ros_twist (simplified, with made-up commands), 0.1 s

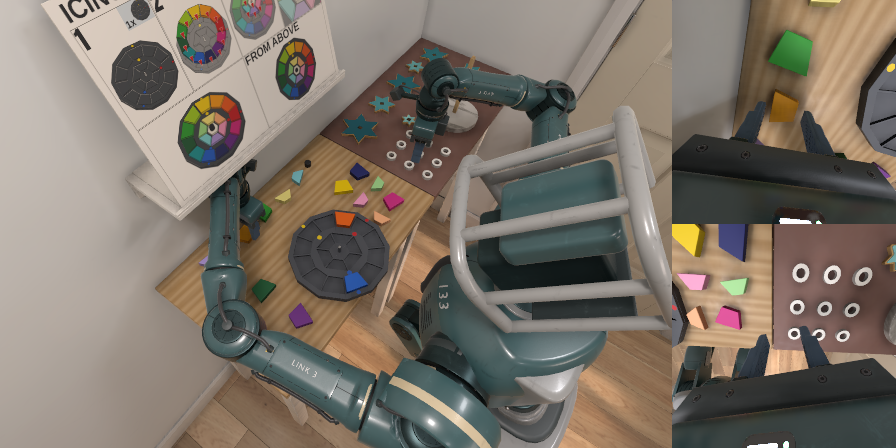R 354 -321 97, 1 1 -100, 28 -96 0, 43. L 573 79 33, 1 -1 -100, -100 -10 -1, 50. Base. Camera 123 359 819, 31 -45 -84, -80 -59 2

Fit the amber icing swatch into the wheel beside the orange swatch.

right_twist: {linear: {x: 0.000, y: 0.000, z: 0.000}, angular: {x: 0.00, y: 0.00, z: 0.00}}
right_gripper: {position: 0.043}
left_twist: {linear: {x: 0.001, y: 0.001, z: -0.036}, angular: {x: 0.00, y: 0.00, z: 0.00}}
left_gripper: {position: 0.046}
cmd_vel: {linear: {x: 0.000, y: 0.000}, angular: {z: 0.00}}
